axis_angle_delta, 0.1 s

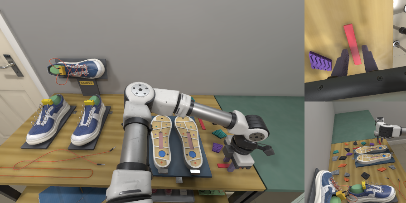R 377 -433 819, -1 -1 -100, -91 42 0, 29. Base. Camera 249 -35 1367, 72 -32 -62, -40 -91 0

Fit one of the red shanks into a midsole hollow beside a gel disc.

position: 0.1 0.0 -0.3
base: 0.0 0.0 0.0
